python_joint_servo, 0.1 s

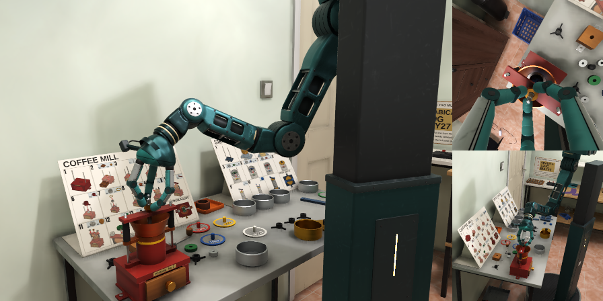R joints -86 19 95 26 -64 151, 54 520 213, -11 26 -96, 40 -87 -28, 17, tips 0 -10 148, 17 10 152, -17 10 152. Torso joints 795. Base. Camera -766 576 481, 94 -29 -18, -30 -95 -2
arm.servo_j([-1.503, 0.335, 1.660, 0.449, -1.109, 2.630])
arm.gripper.move(0.017)
arm.move_thumb(0.000, -0.010, 0.148)
arm.move_index(0.017, 0.010, 0.152)
arm.move_middle(-0.017, 0.010, 0.152)
torso.move(0.795)
base.move(0.000, 0.000, 0.000)

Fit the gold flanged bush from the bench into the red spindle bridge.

arm.servo_j([-1.503, 0.332, 1.652, 0.451, -1.097, 2.625])
arm.gripper.move(0.002)
arm.move_index(0.007, 0.004, 0.147)
arm.move_middle(-0.007, 0.004, 0.147)
